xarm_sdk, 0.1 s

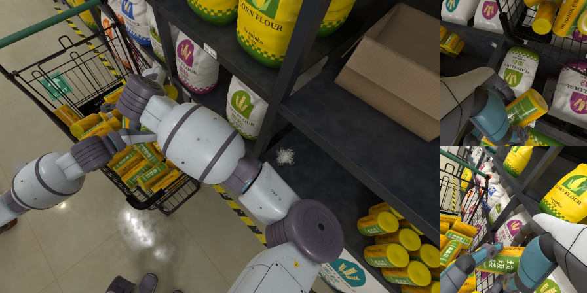R 701 147 1079, 21 3 -98, 86 47 20, 58, tips 21 18 153, 30 97 154, 6 97 154. L 683 158 1056, 97 13 21, -23 76 61, 51, tips 21 -21 153, 30 -92 154, 6 -92 154. Base. Camera 349 -226 1675, 42 19 -89, 44 -90 2
right.set_servo_cartesian([700.8, 147.3, 1079.2, 168.2, 4.0, 117.6])
right.set_gripper_position(417)
right.move_thumb(21.4, 17.9, 153.0)
right.move_index(29.9, 96.6, 154.4)
right.move_middle(5.6, 96.6, 154.3)
left.set_servo_cartesian([682.6, 158.3, 1055.9, 70.5, 50.0, 82.3])
left.set_gripper_position(363)
left.move_thumb(21.0, -21.2, 153.0)
left.move_index(29.8, -92.5, 154.3)
left.move_middle(5.9, -92.5, 154.0)
base.move(0.0, 0.0, 0.0)

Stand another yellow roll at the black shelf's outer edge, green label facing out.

right.set_servo_cartesian([700.0, 147.6, 1080.0, 168.3, 4.0, 117.6])
right.set_gripper_position(305)
right.move_thumb(23.2, 39.1, 150.0)
right.move_index(29.1, 82.5, 152.3)
right.move_middle(5.9, 87.1, 152.3)
left.set_servo_cartesian([683.2, 158.1, 1056.1, 70.5, 49.9, 82.3])
left.set_gripper_position(260)
left.move_thumb(21.0, -32.2, 150.9)
left.move_index(29.8, -85.5, 153.3)
left.move_middle(5.9, -89.5, 153.0)
base.move(0.1, 0.0, 0.0)
